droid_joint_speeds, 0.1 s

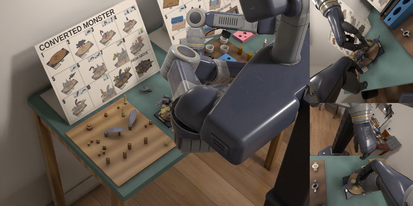R joints 42 65 -89 72 101 -92 -106, 431 -166 85, 3 2 -100, -70 71 -1, 0, tips 15 43 123, 23 51 125, 6 48 122, -10 41 61, -22 40 55. L joints -40 76 -111 64 63 -107 119, 320 -118 71, -5 40 -92, -95 -29 -8, 14, tips 15 -27 125, 15 -67 126, 7 -44 74, -10 -40 66, -21 -39 60. Torso joints 649. Base. Camera -402 787 1345, 50 -46 -73, -66 -75 1

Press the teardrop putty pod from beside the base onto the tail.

[0.00, 0.00, 0.01, -0.02, 0.00, -0.01, -0.02, 1.00, -0.008, -0.020, 0.005, 0.000, 0.000, 0.000, -0.005, 0.010, 0.007, 0.000, 0.000, 0.000, 0.000, 0.000, 0.000, 0.00, 0.00, 0.00, -0.01, 0.00, 0.00, 0.00, 0.86, 0.000, 0.000, 0.000, 0.000, 0.000, 0.000, 0.000, 0.000, 0.000, 0.000, 0.000, 0.000, 0.000, 0.000, 0.000, 0.000, 0.000, 0.000, 0.00]
